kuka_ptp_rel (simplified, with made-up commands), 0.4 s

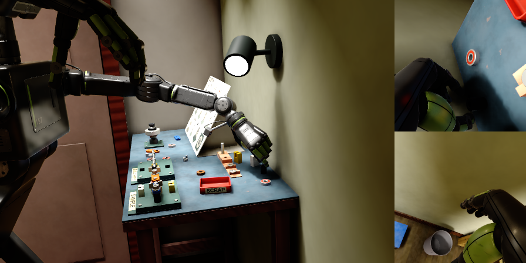R joints 130 75 -88 82 -90 96 -173, 442 -488 416, -1 0 -100, 100 0 -1, 96, tips 15 -12 123, 21 106 124, 4 106 125, -13 107 122, -28 104 102. L joints 79 19 -96 39 113 -34 -75, 729 149 44, 47 16 -87, -32 95 0, 17, tips 15 -25 124, 15 -69 125, 7 -44 74, -10 -40 66, -21 -39 59. Torso joints 441. Base. Camera 613 -960 459, -8 96 -26, 99 6 -8

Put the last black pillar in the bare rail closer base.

L: PTP_REL {A1 -1.74, A2 -1.23, A3 1.40, A4 -2.49, A5 0.36, A6 0.21, A7 -2.37}
L: GRIP(17.3)
